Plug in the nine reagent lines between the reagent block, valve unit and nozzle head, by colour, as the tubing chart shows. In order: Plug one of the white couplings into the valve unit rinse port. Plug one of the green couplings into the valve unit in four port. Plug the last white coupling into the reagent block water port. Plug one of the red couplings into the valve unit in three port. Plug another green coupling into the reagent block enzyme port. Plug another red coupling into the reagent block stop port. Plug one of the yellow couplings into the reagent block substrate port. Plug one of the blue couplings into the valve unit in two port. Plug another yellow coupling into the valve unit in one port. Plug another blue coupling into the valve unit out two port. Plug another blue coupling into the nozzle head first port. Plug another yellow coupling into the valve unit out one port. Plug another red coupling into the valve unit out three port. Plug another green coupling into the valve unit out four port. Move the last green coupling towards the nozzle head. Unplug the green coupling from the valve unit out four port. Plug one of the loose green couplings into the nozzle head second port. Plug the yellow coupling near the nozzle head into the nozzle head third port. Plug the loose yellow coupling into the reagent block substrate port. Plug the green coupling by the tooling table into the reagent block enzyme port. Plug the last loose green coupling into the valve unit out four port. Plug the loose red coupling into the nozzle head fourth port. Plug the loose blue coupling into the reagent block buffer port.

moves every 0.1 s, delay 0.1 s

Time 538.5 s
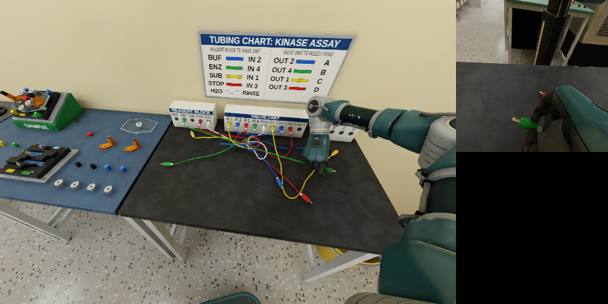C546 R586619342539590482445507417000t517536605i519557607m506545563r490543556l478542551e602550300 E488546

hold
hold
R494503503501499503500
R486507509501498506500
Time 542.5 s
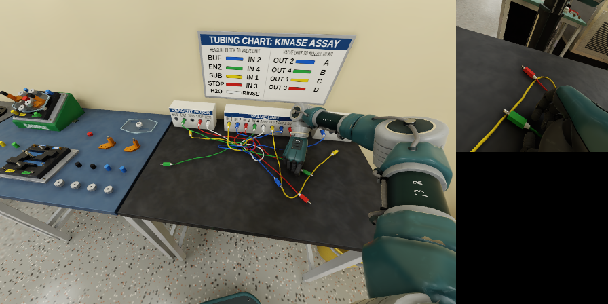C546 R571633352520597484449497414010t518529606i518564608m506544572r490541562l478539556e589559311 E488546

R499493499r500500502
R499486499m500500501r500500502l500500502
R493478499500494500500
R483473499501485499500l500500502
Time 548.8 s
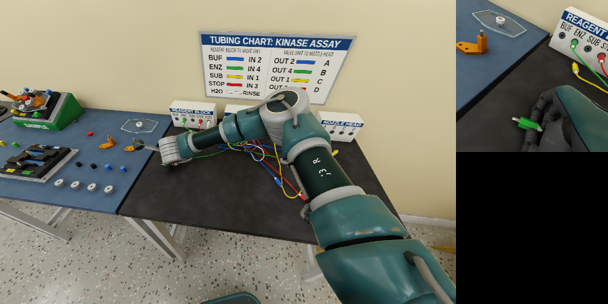C546 R443634360469595493498507600000t518536605i520558605m506543571r490541562l479539557e533552326 E488546

Ri502483491m500500497r500500497l500500498
Rt503518489m500500497l500500498
Ri503483490m500500497r500501497l500500498
hold
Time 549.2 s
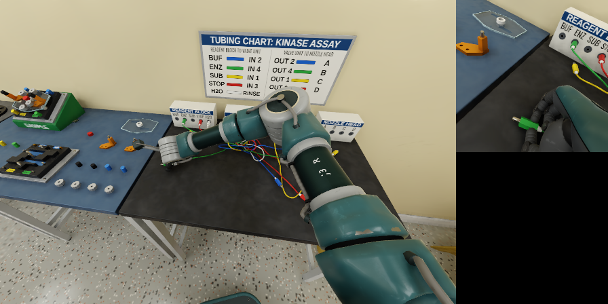C546 R443634360469595493498506600000t518536605i519558606m506543567r491541559l479540554e533552326 E488546

Rm500501497l500501498
Rr499501498
hold
hold
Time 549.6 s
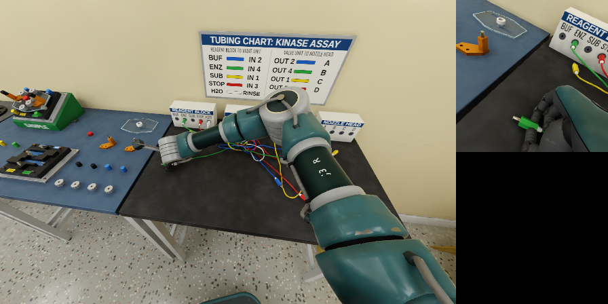C546 R443634360469595493498506600000t518536605i519558606m506544563r490542556l479541551e533552326 E488546

R501498500m500501499r500501499l500501499
R502494501500499499500
R502491503500499499500t502516490i503484491
R501490502500499499500t501512493i502488494r500501499
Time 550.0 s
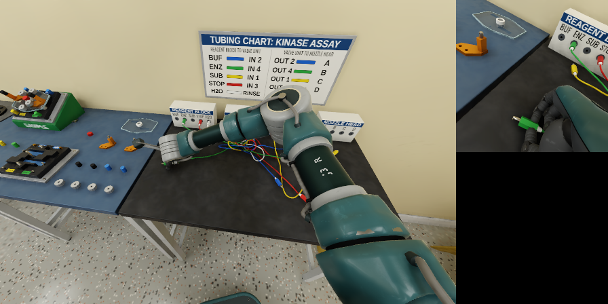C546 R443632361470595493497507600001t518536606i519558607m506545562r490543555l478542551e533550325 E488546

R500493501500500499500t501508496i501492497m500500499l500501499
Rt501507496i501493497
hold
Rm500500501r500500501l500499501
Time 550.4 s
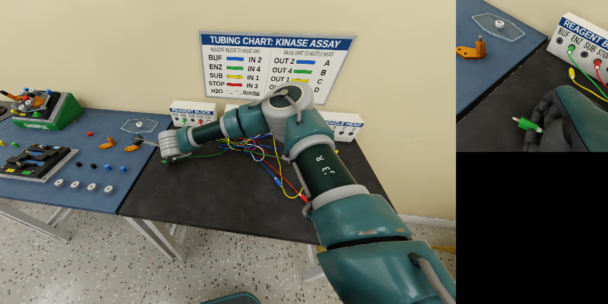C546 R444630361471595493497507600002t518535606i518558607m506545561r490543555l478543550e533549325 E488546

hold
R501500498
R502500498 B501502500
R504500498 B502504500
R505500498 B503506500
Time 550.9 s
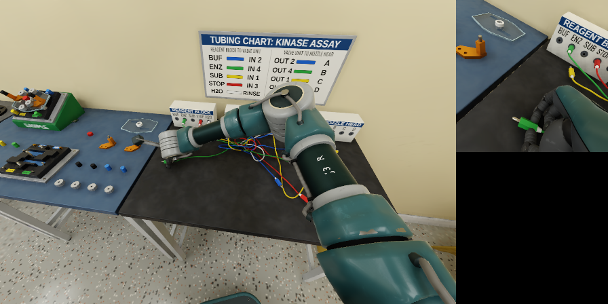C546 R444630361471595493497507600002t518535606i518558607m506545563r490543556l478542551e534549326 E488546

R507500497 B504507500
R509499497 B504508500
R510499496 B505509500
R511499495 B506511500
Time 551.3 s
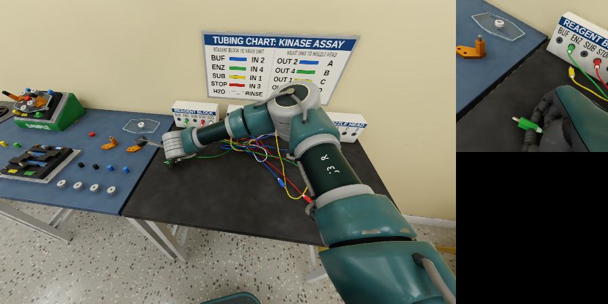C546 R448630360471595493497507600002t518535606i518558607m506545563r490543556l478542551e537548326 E488546

R512500495 B506512500
R512500496 B506513500
R514499495 B507514500
R515499494 B508514500
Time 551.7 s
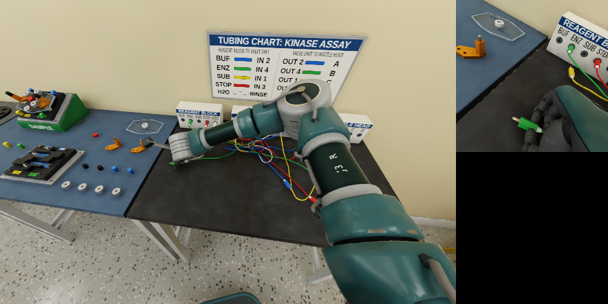C546 R453630359471595493497507600002t518535606i518558607m506545563r490543556l478542551e543547326 E488546

R515500495 B508514500
R515500495 B507514500
R516500494 B507515500
R515500494 B508515500
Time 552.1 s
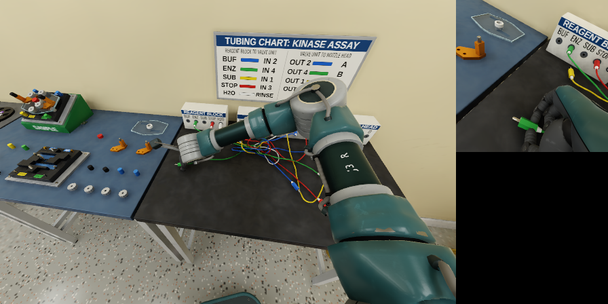C546 R460630357471595493497507600002t518535606i518558607m506545563r490543556l478542551e549547325 E488546

R514500495 B508515500
R514500496 B507514500
R514499495 B506513500
R513498495e510497498 B506512500
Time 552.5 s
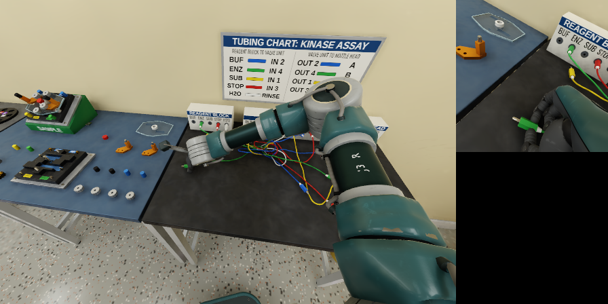C546 R467631355471595493497507600002t518535606i518558607m506545563r490543556l478542551e556546324 E488546

R511499495e508497498 B506511500
R509500496e508498498 B506510500
R509501497 B505509500
R508499497 B504507500
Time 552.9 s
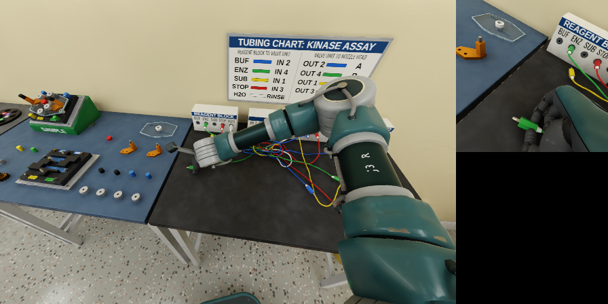C546 R471630354471595493497507600002t518535606i518558607m506545563r490543556l478542551e560545324 E488546

R506499496 B503506500
R504499498 B502504500
R502500499 B501503500
hold
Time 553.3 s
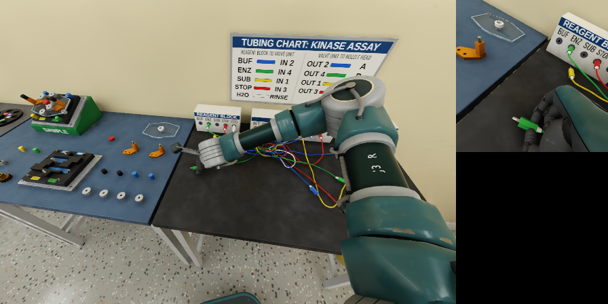C546 R474630353471595493497507600002t518535606i518558607m506545563r490543556l478542551e562545323 E488546

hold
hold
R497500509500501500500
R495500519500502500500
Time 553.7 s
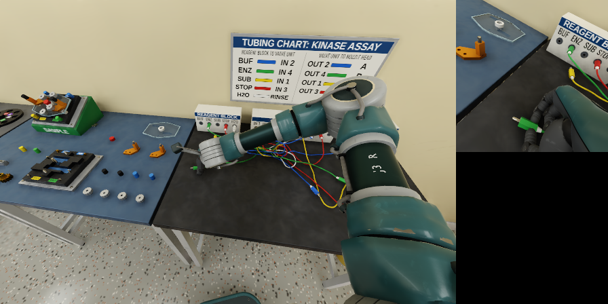C546 R474631354471595493497507600002t518535606i518558607m506545563r490543556l478542551e561545323 E488546

R493500525500502500500
R494500525501502500500
R494500524501503500500
R495500524500504500500
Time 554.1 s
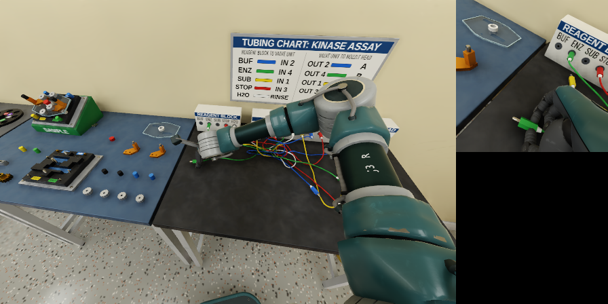C546 R472631364471595494501507600002t518535606i518558607m506545563r490543556l478542551e557546324 E488546

R496500525500504500500
R498500525501505500500
R498500525501505500500
R499500525500505500500
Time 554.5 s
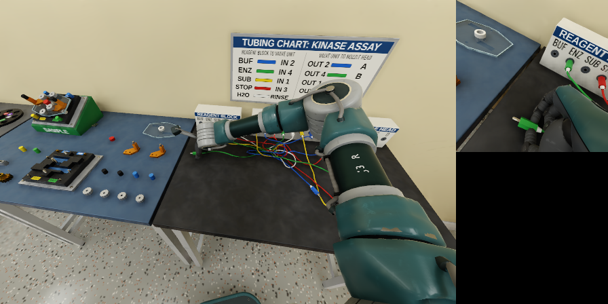C546 R470631375470595496507507600002t518535606i518558607m506545563r490543556l478542551e553548325 E488546

R500500525500506500500
R501500525501506500500
R501500523501505499500e487504501
R501500520500504499500e487504501
